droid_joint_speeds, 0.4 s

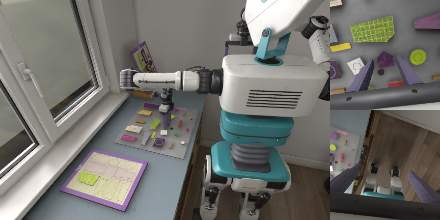R joints 117 6 -85 87 -63 98 -95, 371 40 1151, 0 0 -100, 0 -100 0, 128. L joints 66 94 -103 121 -110 58 112, 267 430 788, 0 0 -100, 98 -20 0, 60. Torso joints 390. Base. Camera -673 280 1590, 80 14 -59, 14 -99 -4

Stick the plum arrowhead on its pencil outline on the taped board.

[0.00, 0.00, 0.00, 0.00, 0.00, 0.00, 0.00, 0.00, 0.00, 0.00, 0.00, -0.01, 0.02, -0.02, -0.02, 0.69, 0.000, 0.000, 0.000, 0.000]
